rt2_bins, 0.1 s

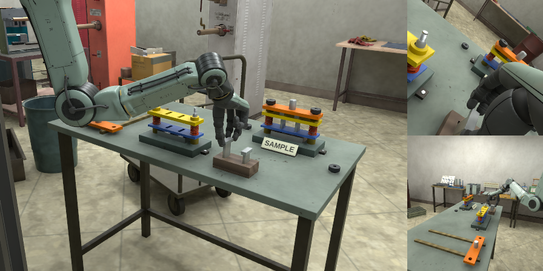R 556 11 96, 5 4 -100, 74 67 6, 36, tips 20 27 149, 31 81 149, 8 82 150, -13 48 74. Base. Camera 218 -998 507, 24 90 -36, 97 -24 4

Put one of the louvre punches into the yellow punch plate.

0 125 130 138 128 128 128 216 128 129 128 128 128 128 128 127 128 128 128 127 128 128 128
